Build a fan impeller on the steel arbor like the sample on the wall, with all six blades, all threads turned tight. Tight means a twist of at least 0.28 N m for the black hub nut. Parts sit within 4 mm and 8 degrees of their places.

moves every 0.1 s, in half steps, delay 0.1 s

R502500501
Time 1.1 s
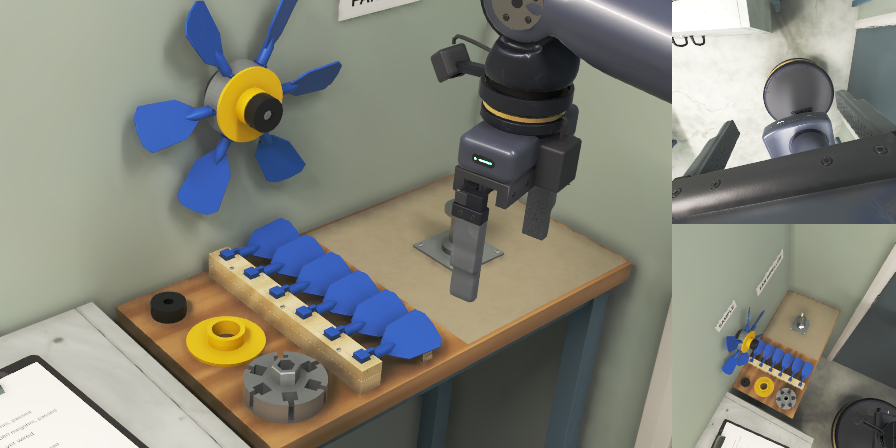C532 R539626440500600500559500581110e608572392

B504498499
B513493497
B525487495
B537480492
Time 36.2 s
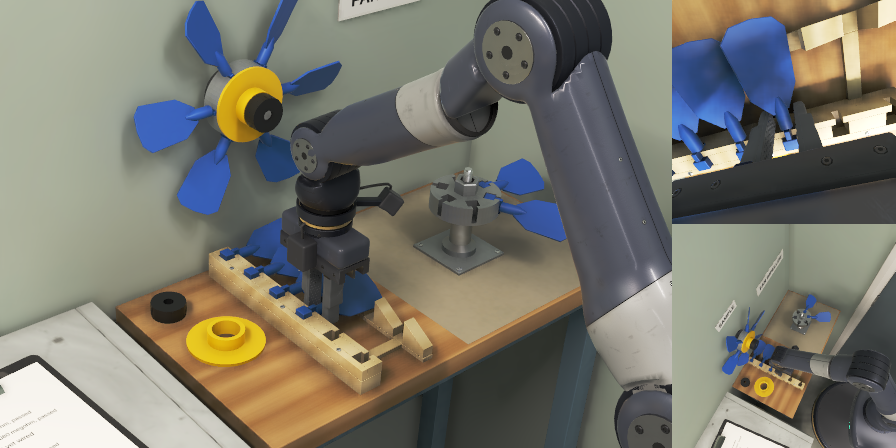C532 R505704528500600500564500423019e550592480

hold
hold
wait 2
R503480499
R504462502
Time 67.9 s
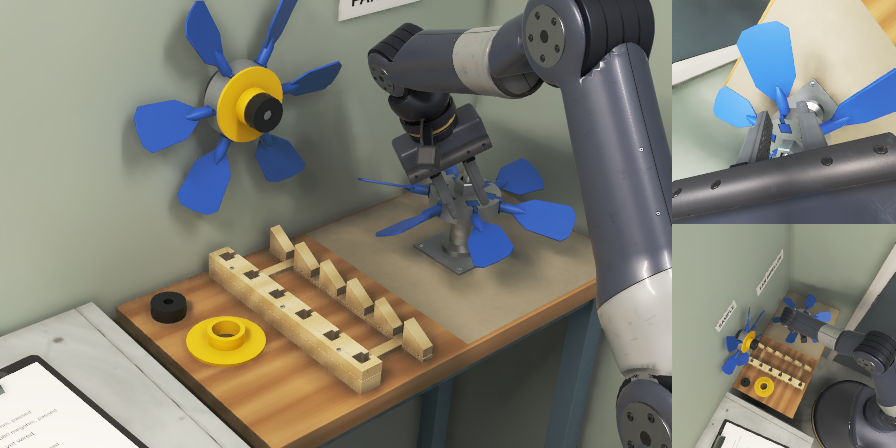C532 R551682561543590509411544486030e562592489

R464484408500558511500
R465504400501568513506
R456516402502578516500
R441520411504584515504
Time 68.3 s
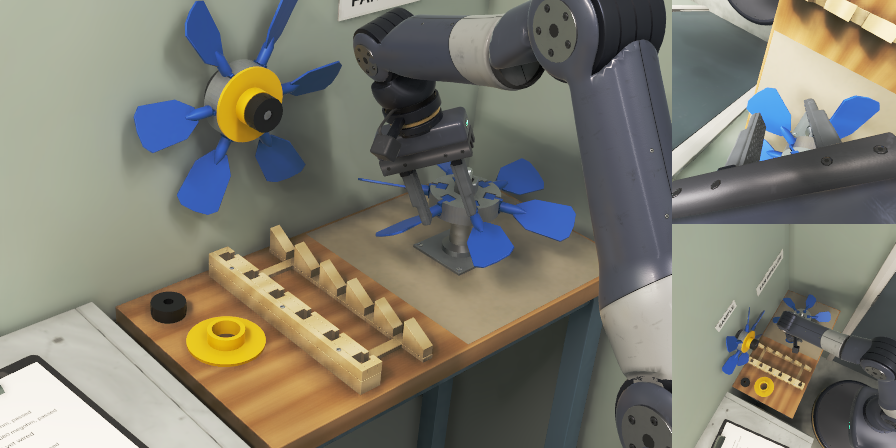C532 R542677543536593493410537523048e562588482

R424520425509586515500
R410520441511586514503
R402518459512586512500
R397518470513584510500
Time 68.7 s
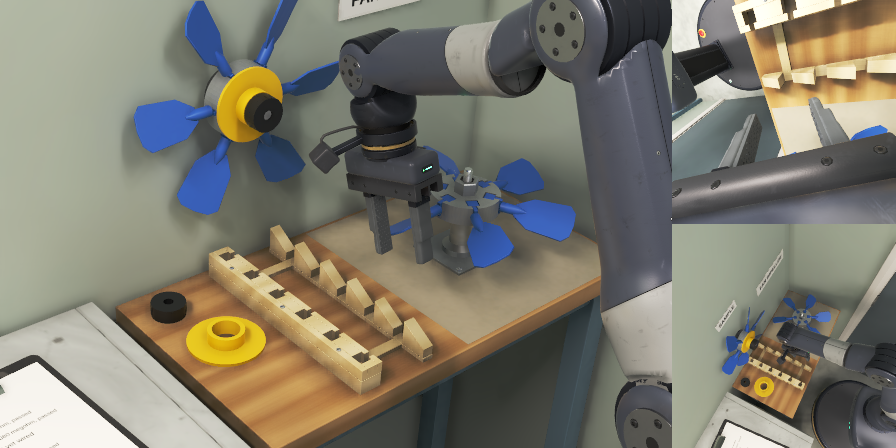C532 R526682527517597482439525575055e561586477

R398516479514580508500
R397516485515578506503
R397518490514576504500
R401522491514574502500
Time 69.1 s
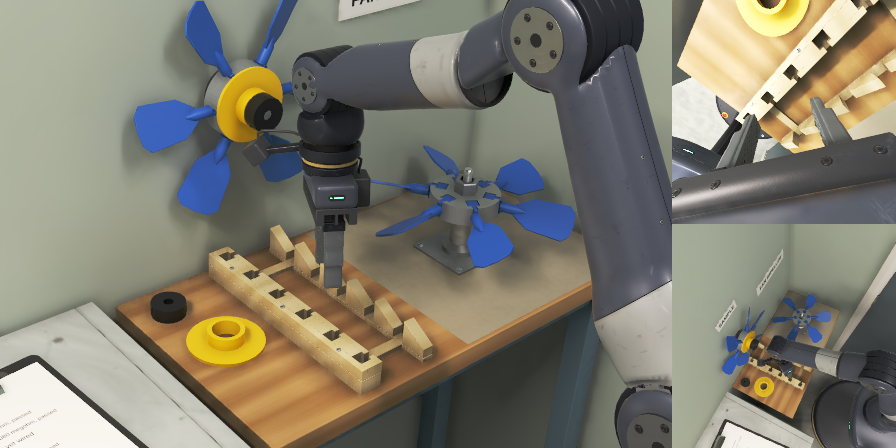C532 R503685523502599487493513599058e554588476

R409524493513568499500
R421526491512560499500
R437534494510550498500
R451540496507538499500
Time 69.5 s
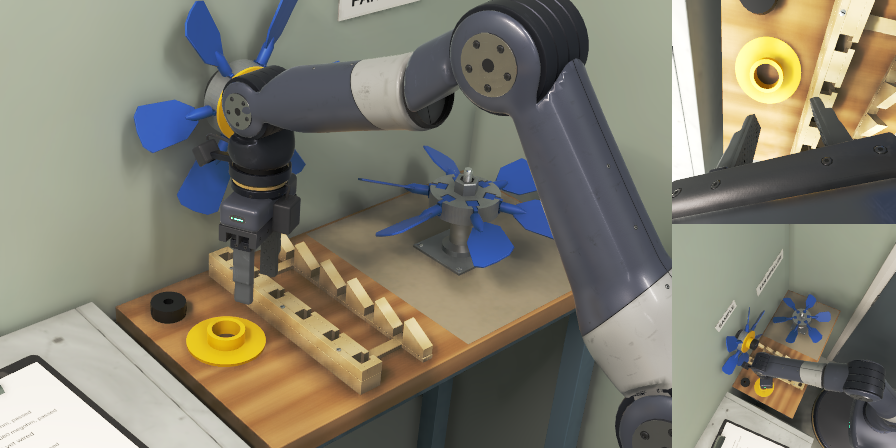C532 R483691521499600496542504590058e543593476

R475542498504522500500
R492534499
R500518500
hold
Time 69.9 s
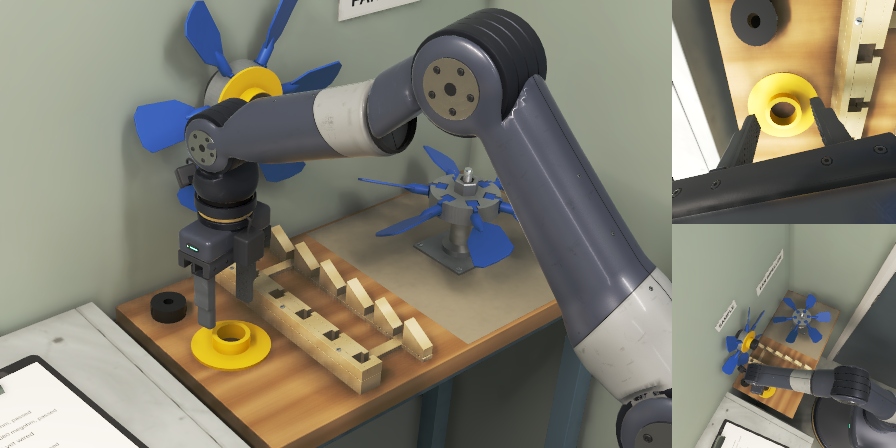C532 R476699521500600500559500581058e536599477

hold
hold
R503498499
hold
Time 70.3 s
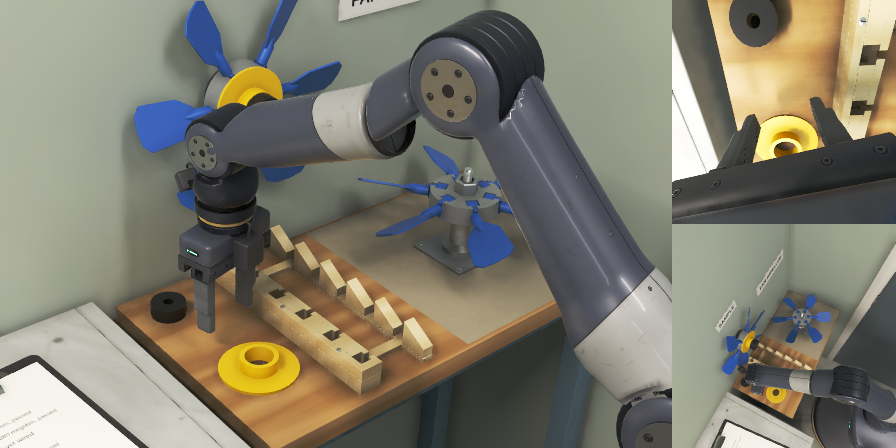C532 R476700521500600500558500581058e536599477

R508496491
R521492477
R537486461
R550480446500496500500
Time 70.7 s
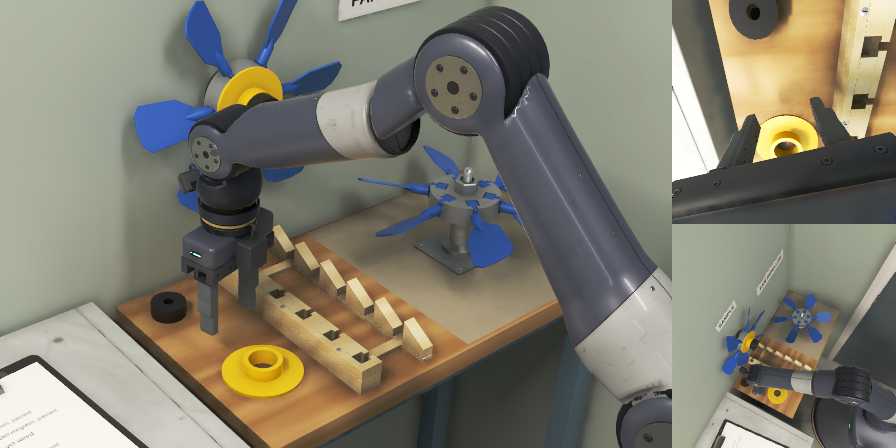C532 R478700518500600500558500581058e538597476

R547488448
R529508469500496500500
R512518488
hold
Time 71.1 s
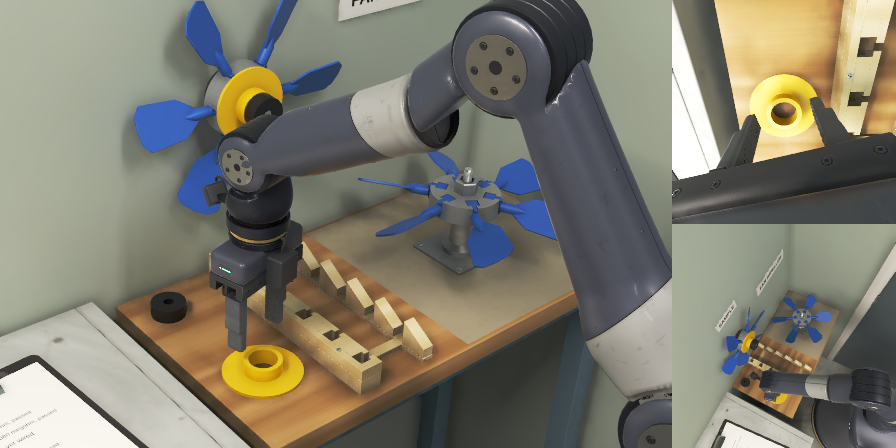C532 R486698509499600500556500583058e544590470

hold
hold
R507510494
R511522490
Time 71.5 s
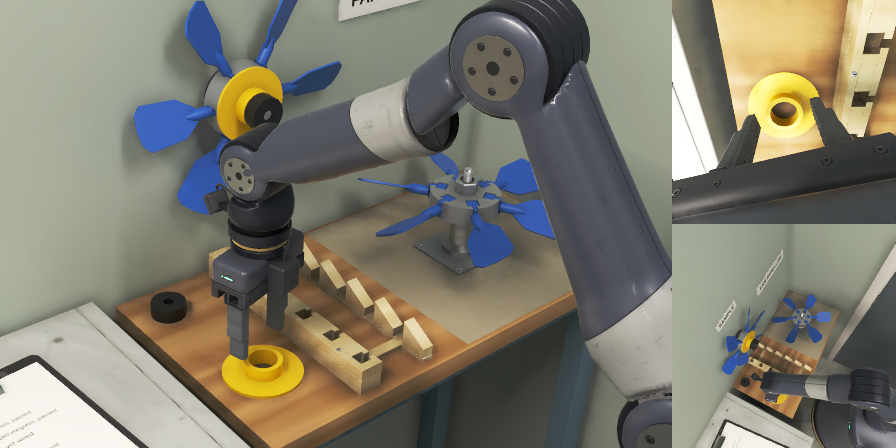C532 R486700508500600500556500583058e543590470

R511526490
R510526493
R506526496
R503522499
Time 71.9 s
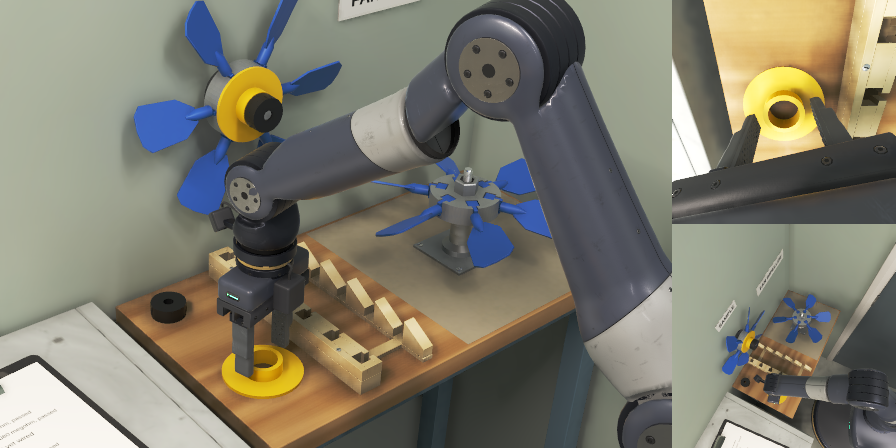C532 R488705506500600500556500583058e542591470

R503512499
hold
hold
R500498500500500500460
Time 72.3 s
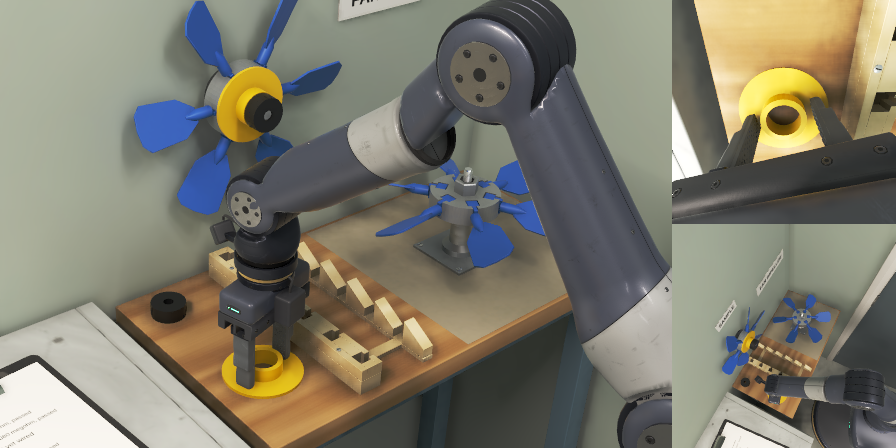C532 R488708506500600500556500583058e541592471

R500498500500500500460
R502500501500500500460
R502500501500500500460
R502500501500500500490
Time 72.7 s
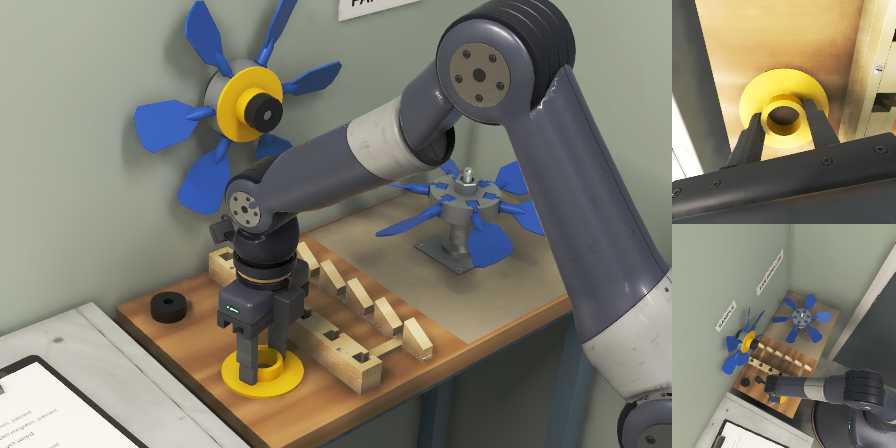C532 R488708506500600500556500583044e541593471

R503500499500500500490
R503500499500500500490
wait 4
R502482501
R502460501
R507434505
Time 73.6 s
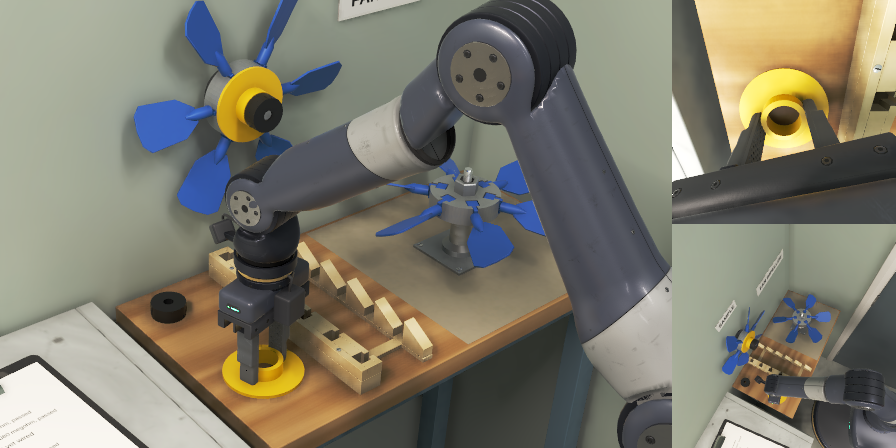C532 R488707506500600500556500583044e541592471

R513416510
R523406521
R534412532
R549428548
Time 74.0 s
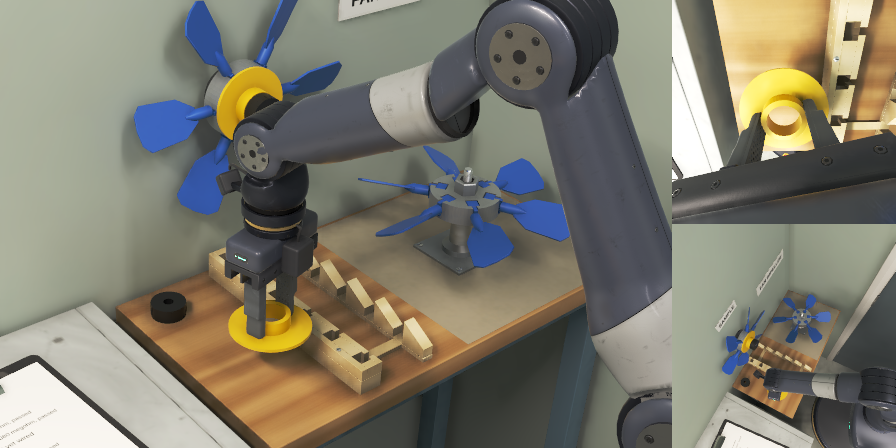C532 R491690509500600500556500583044e550586467

R559444559
R567460567
R570476570
R571486573
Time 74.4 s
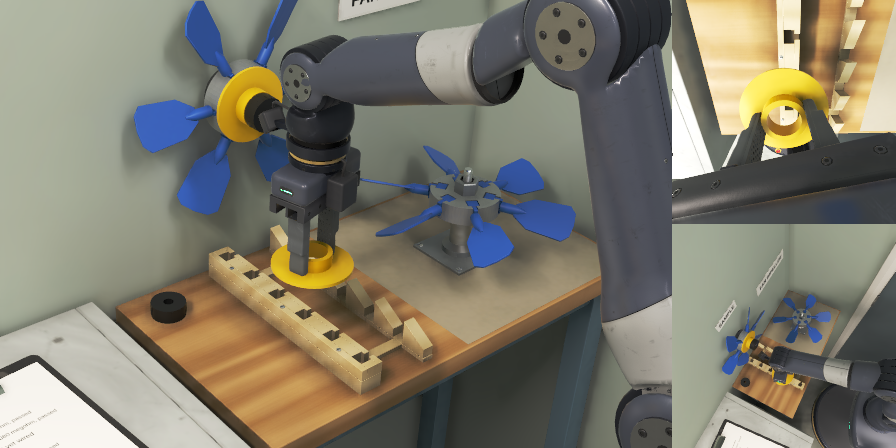C532 R503677521499600500556501583044e559582468

R570490574
R570490574
R569490576
R569490576
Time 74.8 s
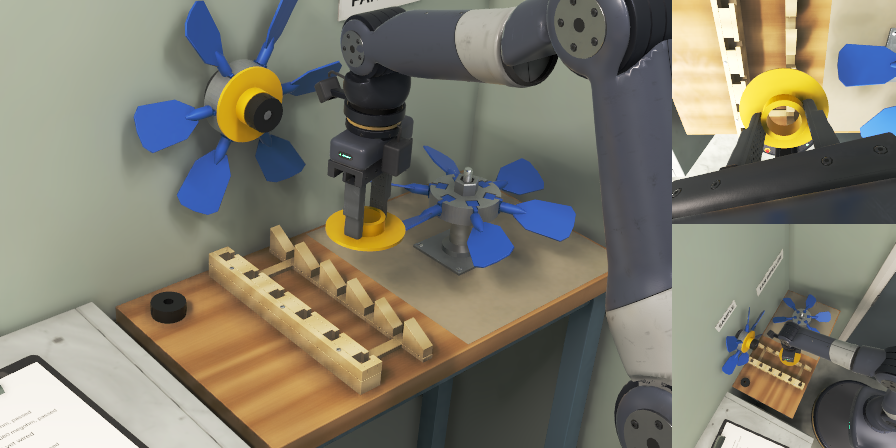C532 R519675537499600500556501583044e564583473

R567490577
R566490579
R563490580
R563490580
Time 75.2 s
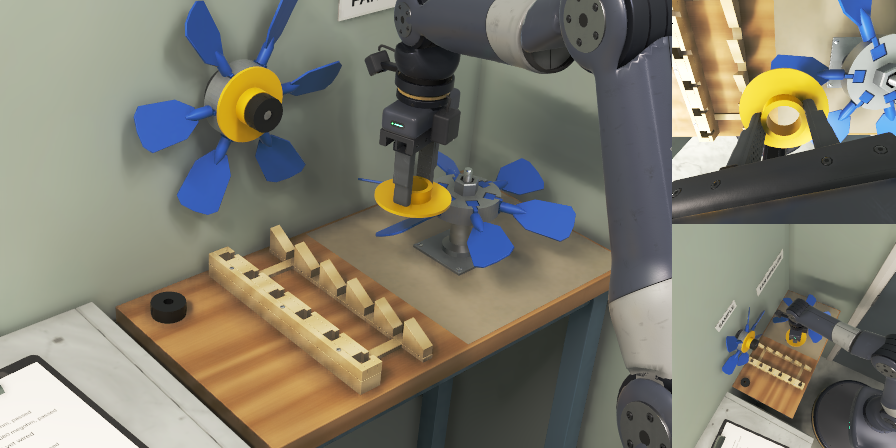C532 R534673554499600500556501583044e568585482

R561490579
R556494572
R549500563
R535510544
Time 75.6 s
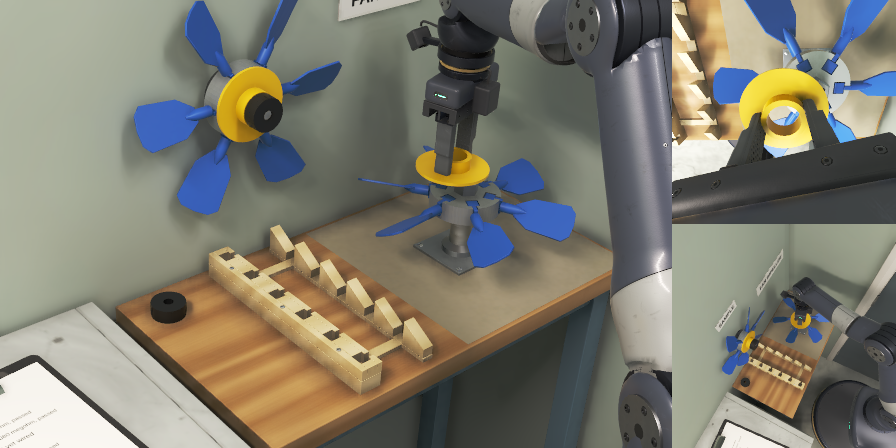C532 R546671569499600500556501583044e572591492

R521522527
R510528511
R504528502
R501516498
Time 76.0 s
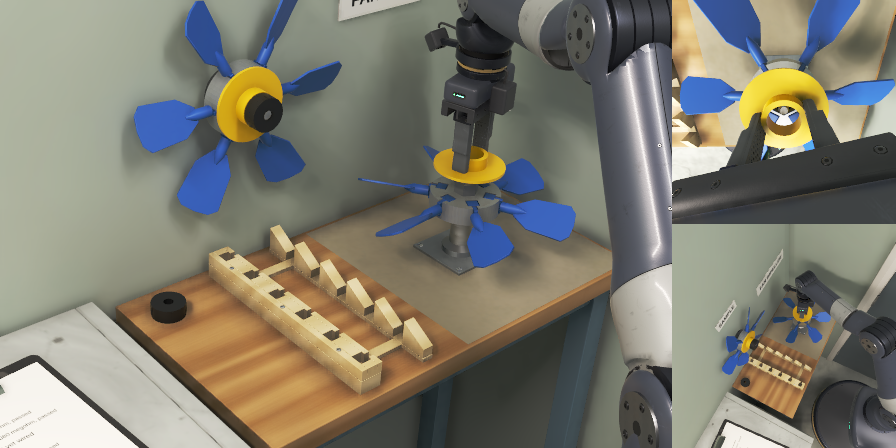C532 R553676578500600500556500583044e573596498

hold
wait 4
R499498497
hold
hold
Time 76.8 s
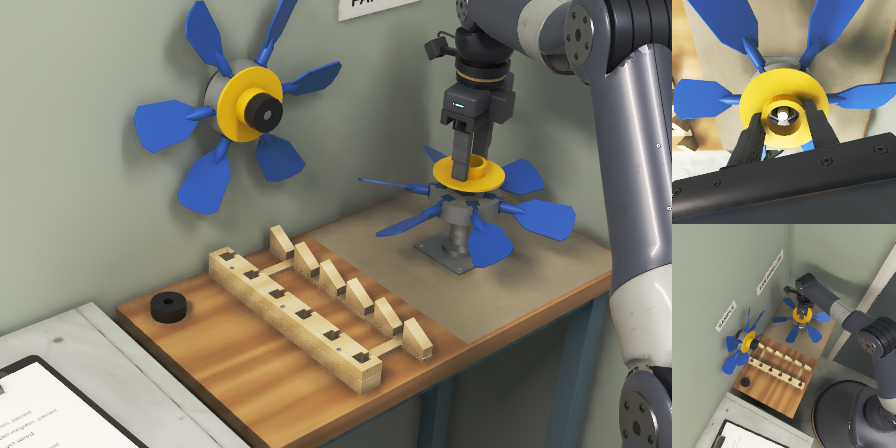C532 R552678578500600500556500583044e573596499

hold
R501500498
R499502497
R499506497
R501508498
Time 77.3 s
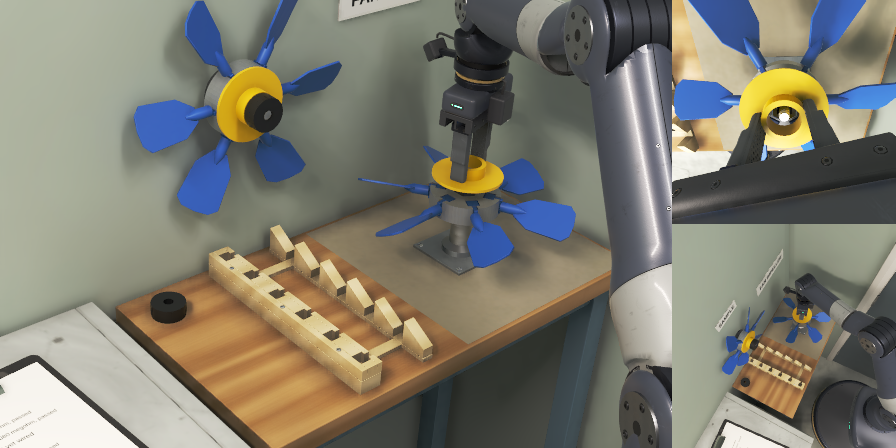C532 R552679578500600500556500583044e573596499

R501510498
R501510498
R501510498
R501510498
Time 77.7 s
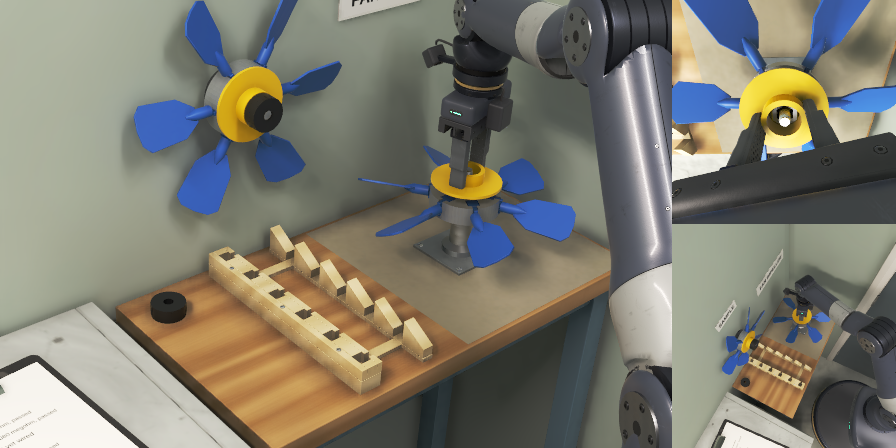C532 R552681578500600500556500583044e573597499

R501510498
R501510498
R501510498
R501508498
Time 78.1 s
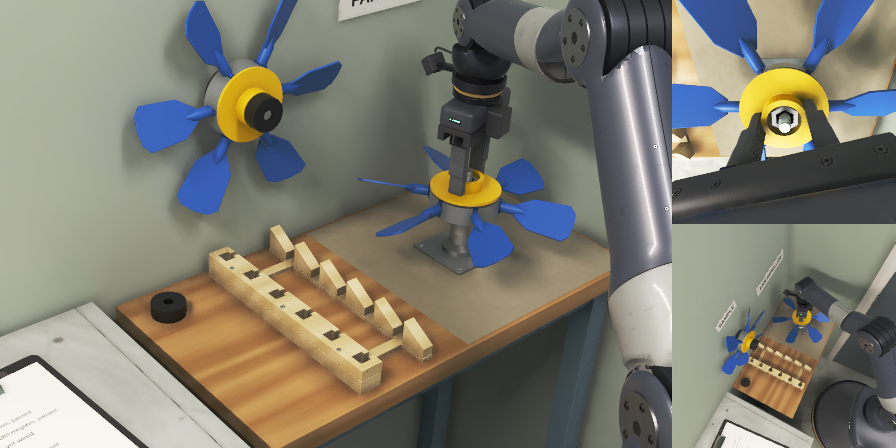C532 R552684578500600500556500583044e573597500

hold
hold
R501498498
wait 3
R501498498500500500516
hold
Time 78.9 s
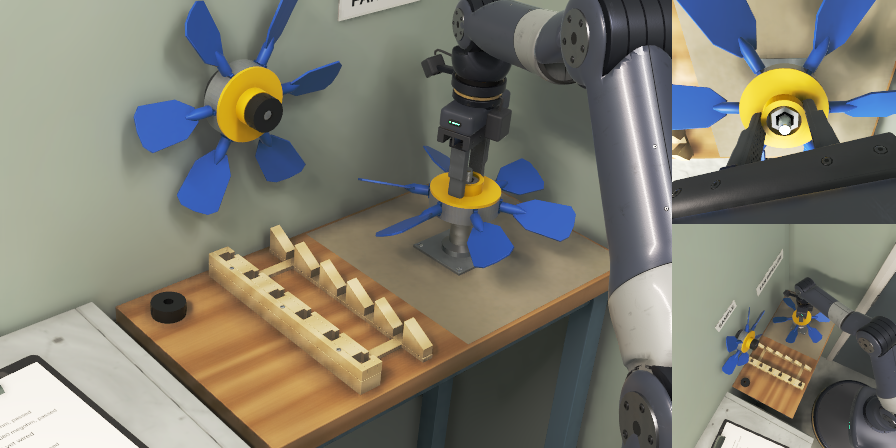C532 R552684578500600500556500583044e573598500

hold
hold
R501496498
R501482498
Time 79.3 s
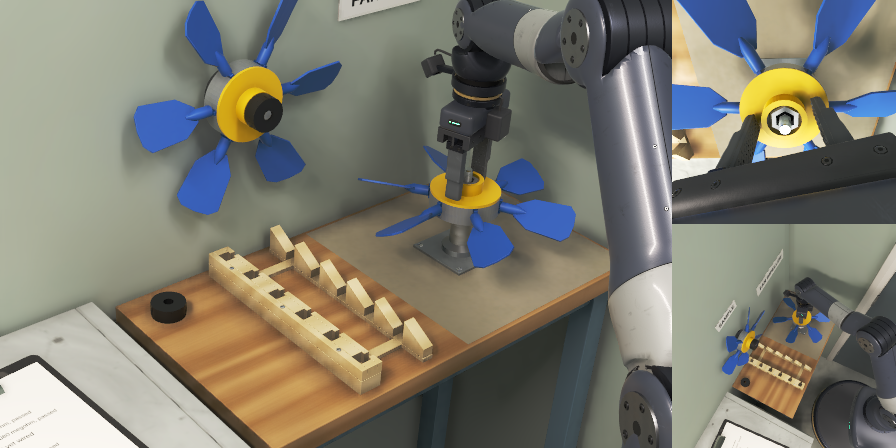C532 R552684578500600500556500583060e573598500

R501466498
R498454495
R489454486501502503500
R463468464502506505500
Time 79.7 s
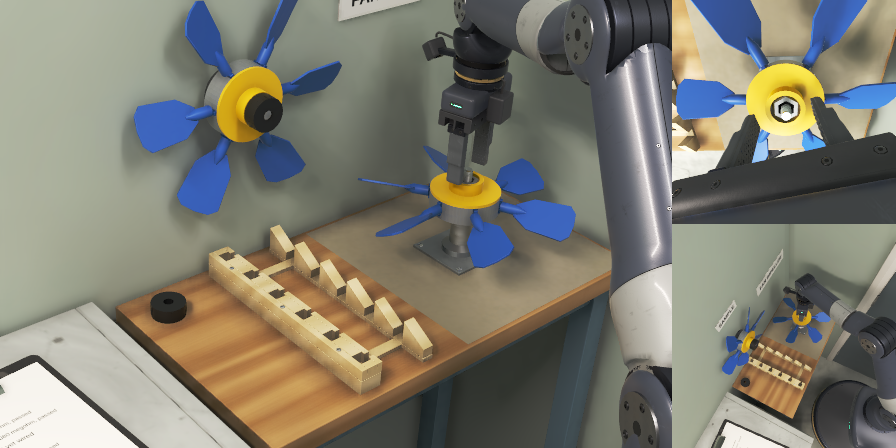C532 R552677577499600500556500583060e573596498

R442484444504508506500
R429498434506508507500
R425506432506510507500
R424510434506510507500
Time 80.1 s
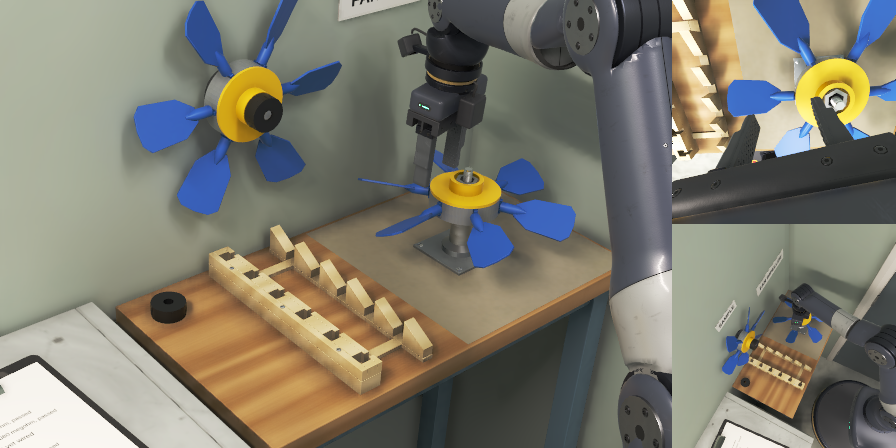C532 R538674566495600504561500579060e571590489

R423512438505508509500
R419518440503508508500
R417520446504508506500
R414522453506508507500
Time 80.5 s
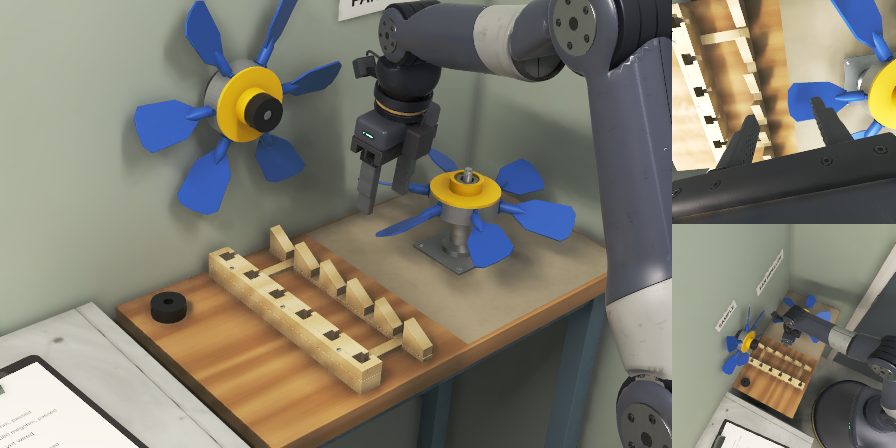C532 R520678553490599508566500575060e566586481

R412522457506508507500
R410524461504508506500
R409524462504508506500
R410526467504506506500
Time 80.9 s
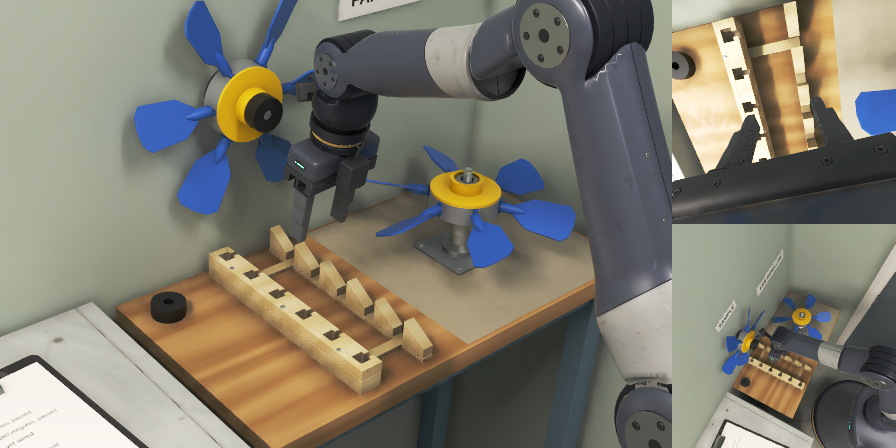C532 R503682545487598512570500571060e558587478

R409528469504506506500
R408528471505506504500
R409528473505506504500
R413528475504506506500
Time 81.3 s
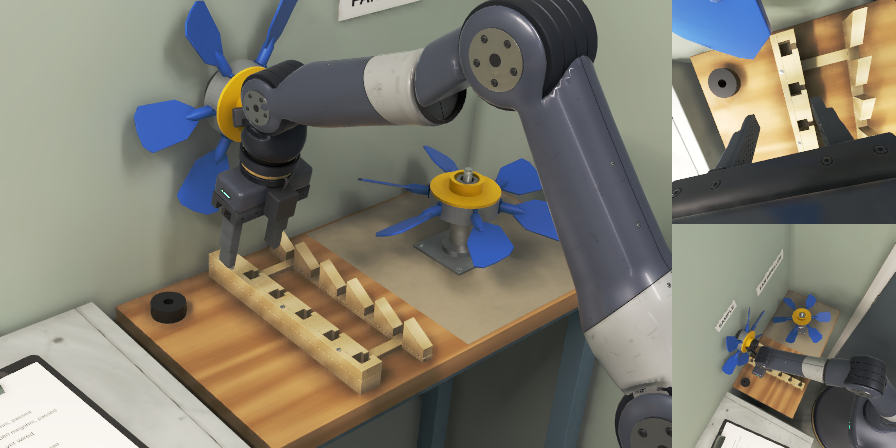C532 R479689538485597517574500567060e546592478

R419528475504506506500
R430528480505506504500
R443528486503504503500
R464528493
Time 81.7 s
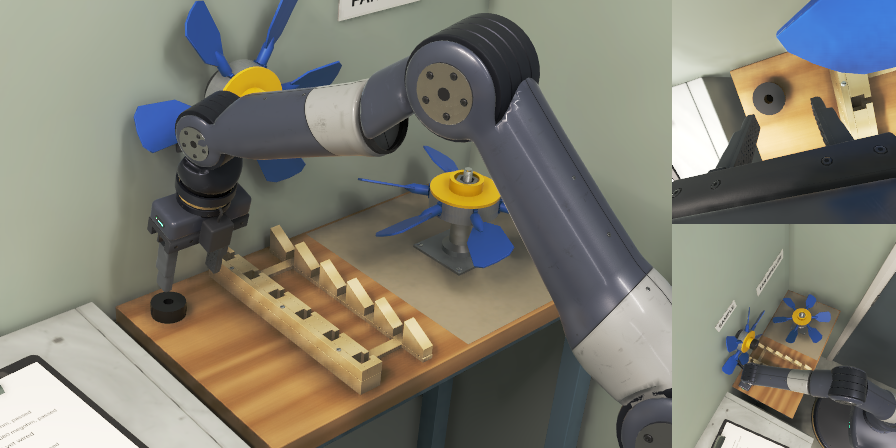C532 R462696533483596520577500563060e535600477

R483526499501500503500
R495516502
hold
hold
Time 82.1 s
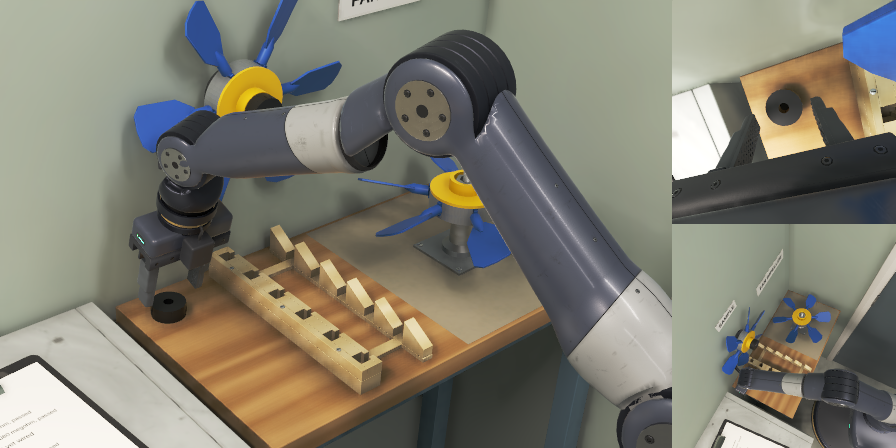C532 R458701533482596521578501563060e531605478

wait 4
R504500502
hold
R503498499
hold
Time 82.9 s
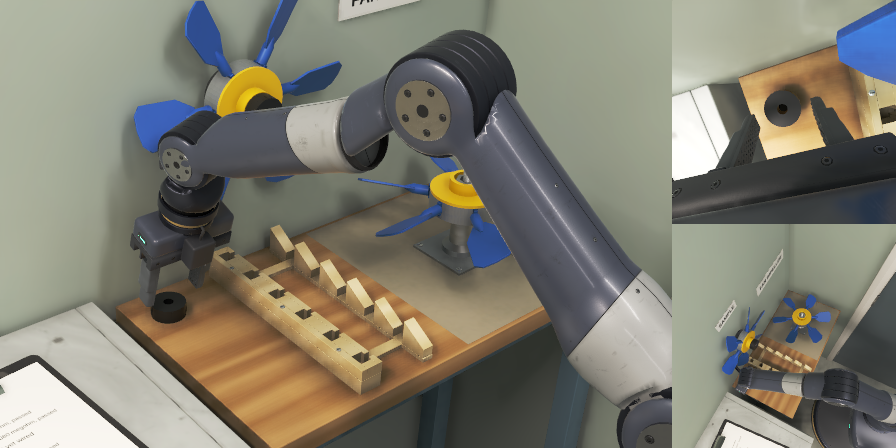C532 R458701533482596521578501563060e531605479

R503500499
R500514500
R496528500
R495532502
R496526505
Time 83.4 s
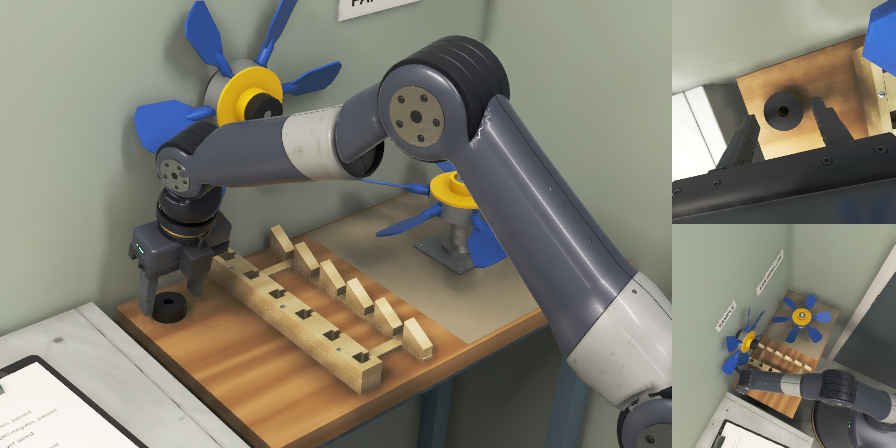C532 R457705533482596521578501563060e530606479

R500514504
hold
hold
R501498498500500500460
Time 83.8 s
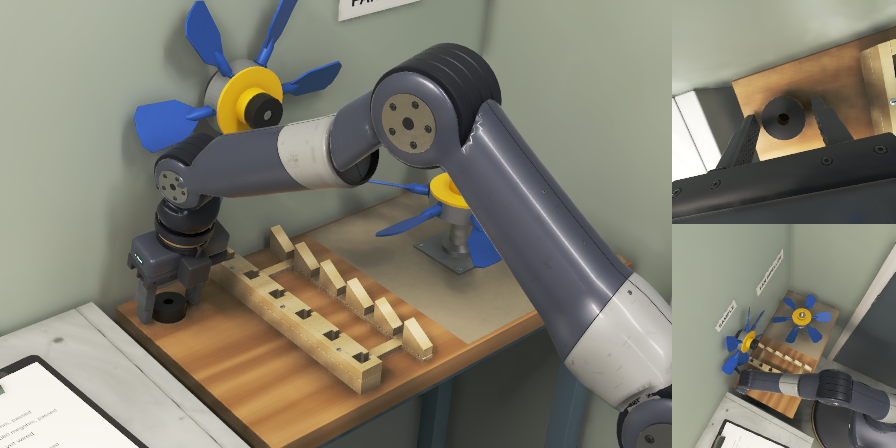C532 R457708534482596521578501563060e528609480

R501498498500500500460
R503498499500500500460
R502498501500500500460
R502498501500500500460
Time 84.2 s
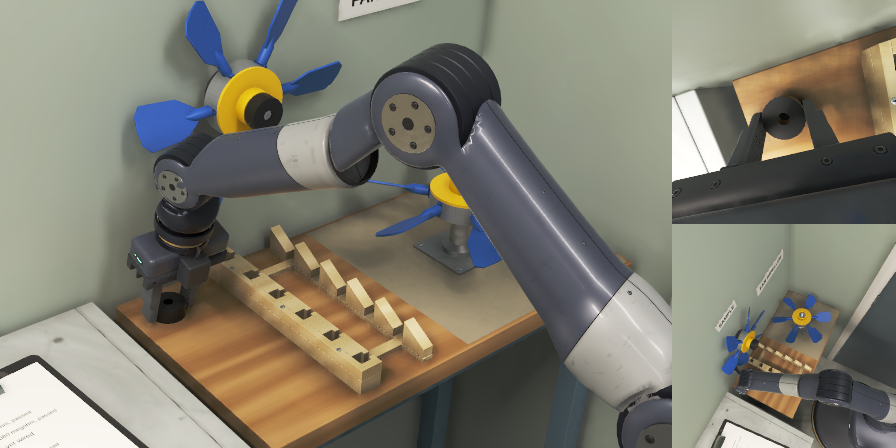C532 R457708534482596521578501563043e528609480

R503498499500500500490
R503498499500500500490
R503498499500500500490
hold
hold
R502498501
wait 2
R503496499
R504480502
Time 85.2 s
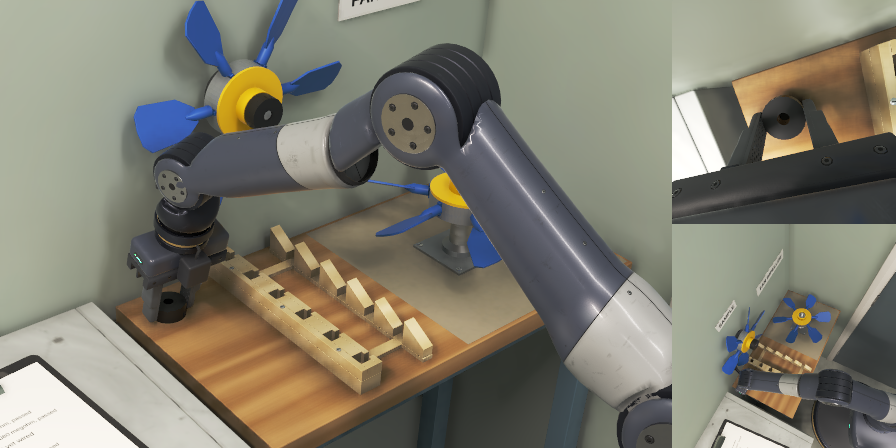C532 R457708534482596521578500563042e528609480

R511464505499502502500
R536452513499508502500
R563448521500512500500
R581452529500516500500
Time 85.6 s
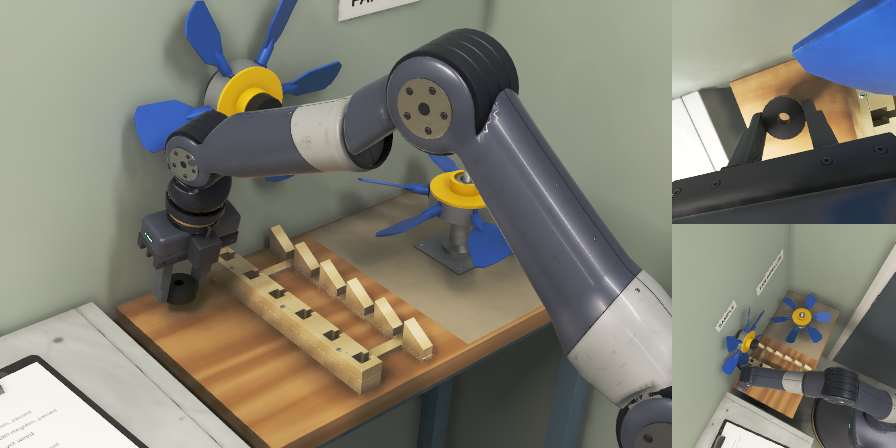C532 R462700536482596521580501560042e532605480

R588460532500518500500
R594466535501520498500
R597468534501520498500
R594470535500520500500
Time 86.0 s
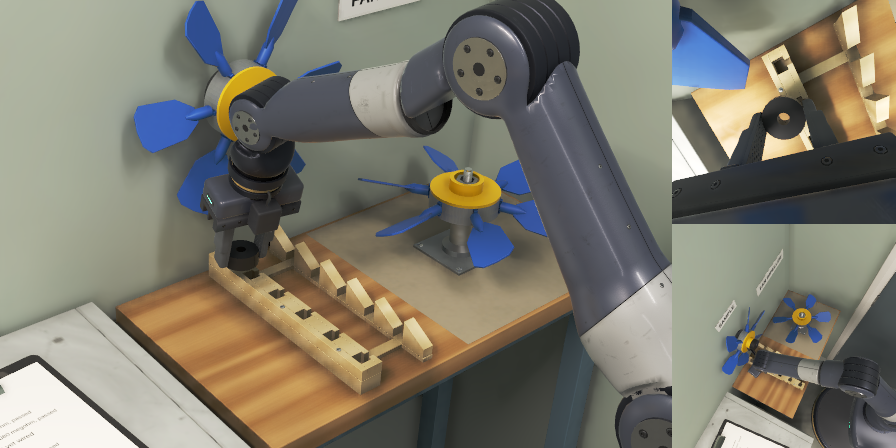C532 R481692543486596524587501548042e543595479

R595468537500520500500
R592470538500520500500
R592468540500518500500
R591468542501518498500
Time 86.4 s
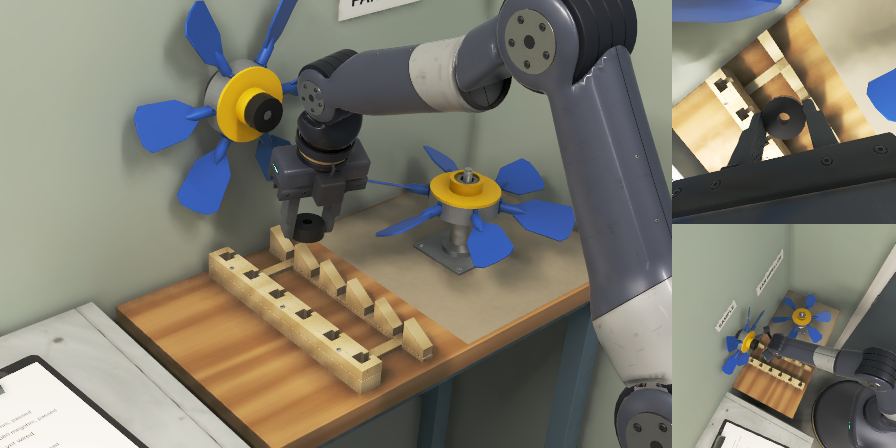C532 R499686550488596525593502537042e555589479

R590468544501518498500
R587468545498518499500
R586468547498518499500
R586468549500518500500
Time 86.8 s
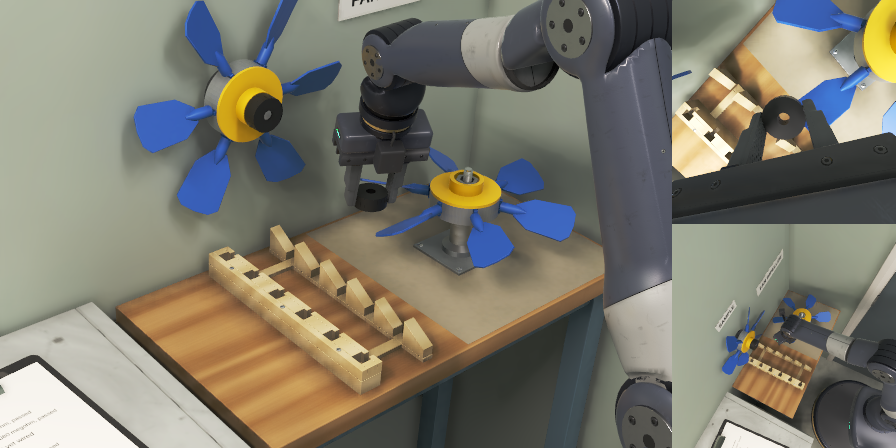C532 R521679560493596526598501522042e564585479

R585468550503518499500
R584470548501518498500
R581472549500518500500
R575478544500516500500
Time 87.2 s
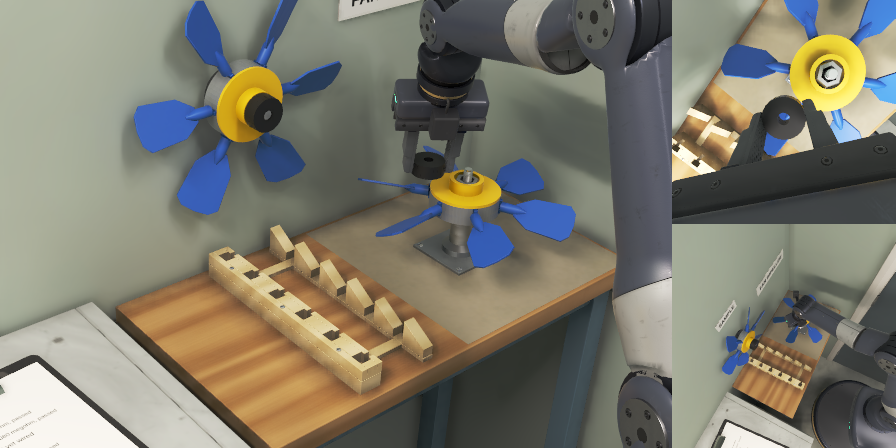C532 R540672571497596527600501508042e571585481

R563486536501512498500
R544502524501508498500
R525514513500506500500
R509512504
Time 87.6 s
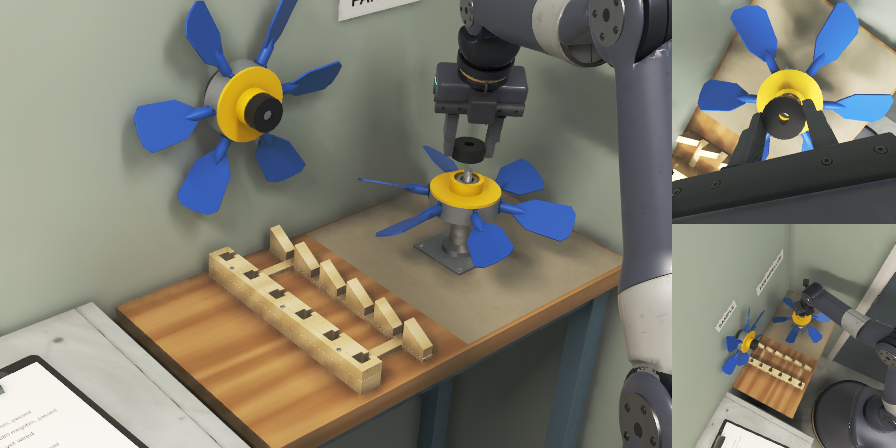C532 R552671578499596527600501500042e575586485

hold
hold
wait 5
R498500499
R498504499
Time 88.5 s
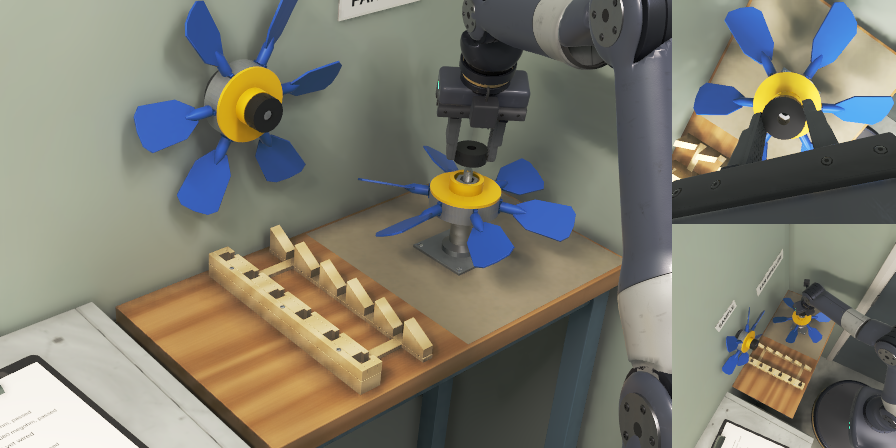C532 R552672578499596527600501499042e575586486

R498506499
R501508498
R501510498
R501510498
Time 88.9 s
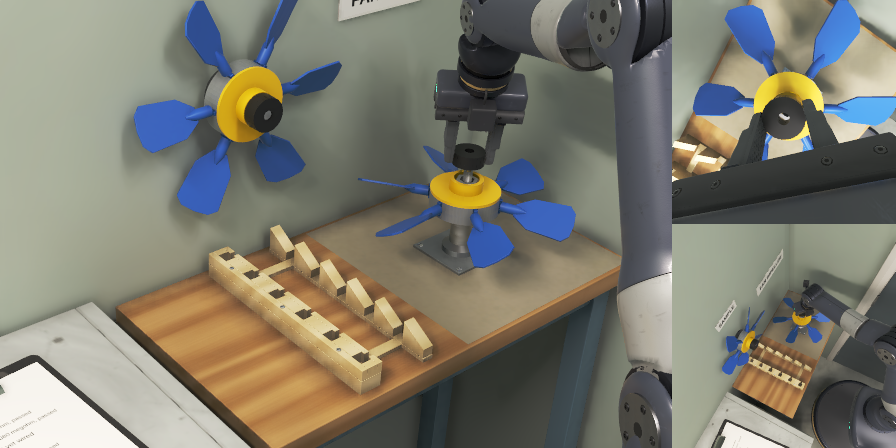C532 R552674578499596527600501499042e575587486

R501510498
R501510498
R501510498
R501514498
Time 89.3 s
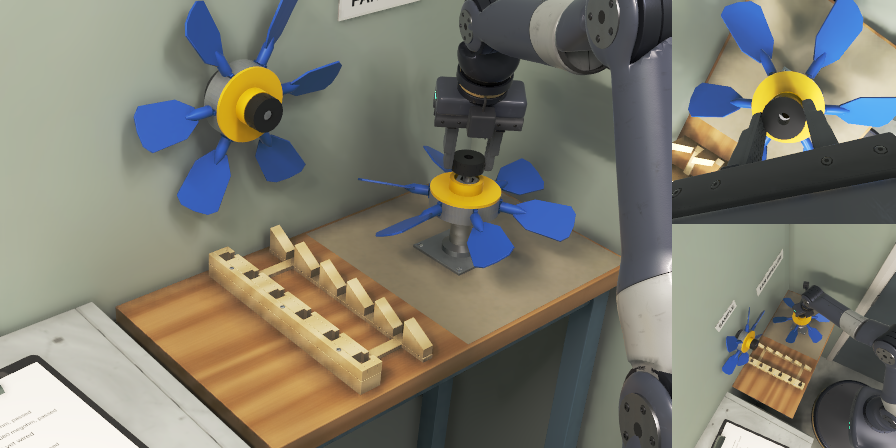C532 R552676578499596528600501499042e575587487

R501500498
hold
hold
hold
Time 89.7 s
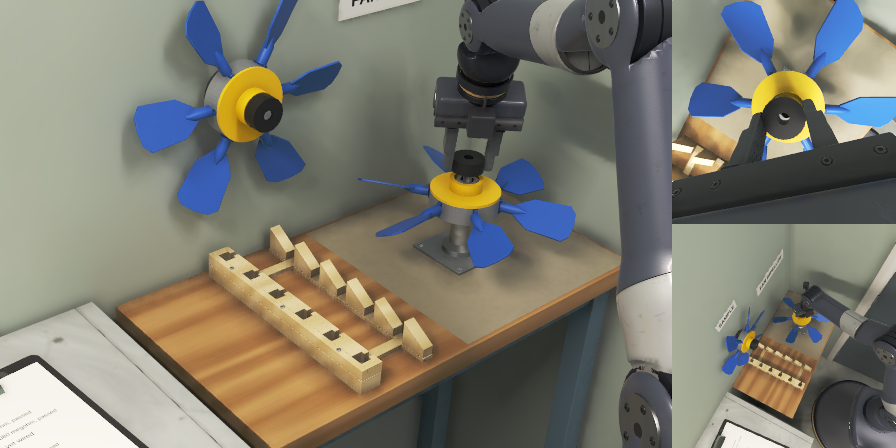C532 R552676578499596527600501499042e575587487

hold
hold
hold
R502502501
R502504501
R503506499
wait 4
R501506498
hold
R500506500
hold
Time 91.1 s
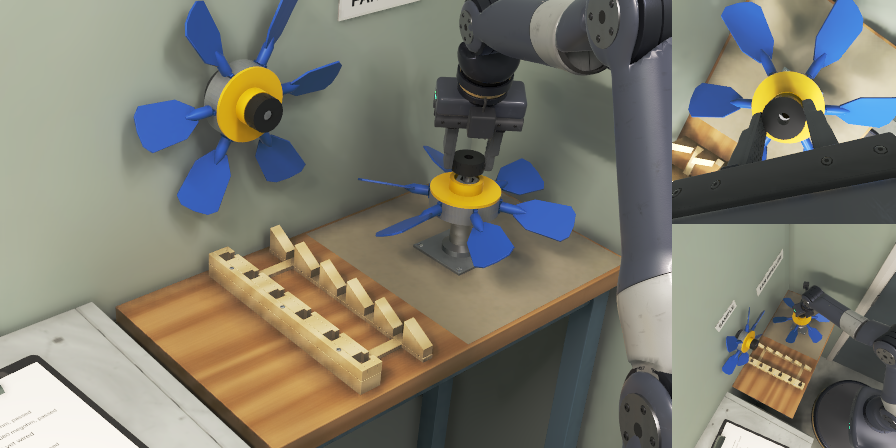C532 R552676578499596528600501499042e575587487

R501506503
R504506502
hold
R503506497
hold
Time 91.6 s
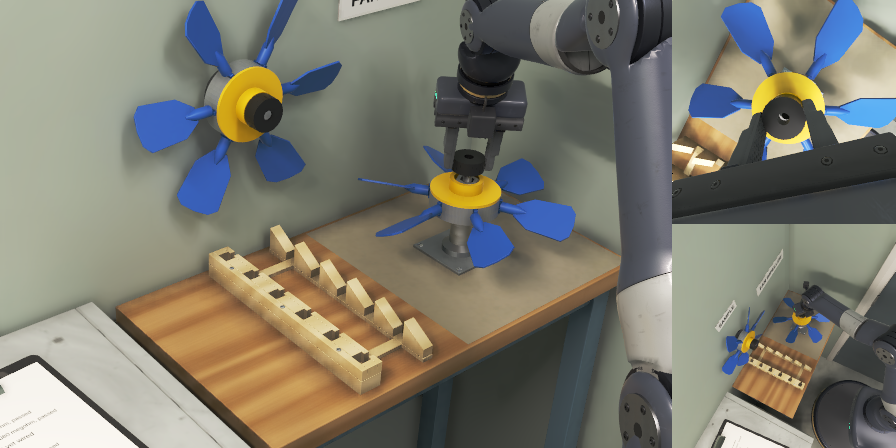C532 R552676578499596528600501499042e575587487

R504506495
R503506493
R499502497
R498500499
